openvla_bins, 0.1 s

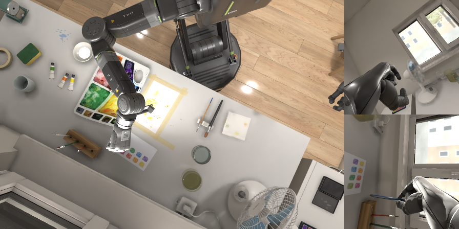R -231 116 907, -68 28 68, 25 96 -14, 0, tips 16 37 124, 17 53 125, 6 45 63, -10 43 56, -22 42 51. L 564 -26 832, -42 71 57, 26 -51 82, 15, tips 17 -26 106, 17 -68 108, 6 -44 75, -10 -40 66, -22 -39 59. Camera 1149, 0 -8 -100

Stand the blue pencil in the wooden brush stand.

111 132 135 127 125 130 1 128 128 128 128 128 128 128 128 128 128 128 128 128 128 128 128 128 128 128 128 128 39 128 128 128 128 128 128 128 128 128 128 128 128 128 128 128
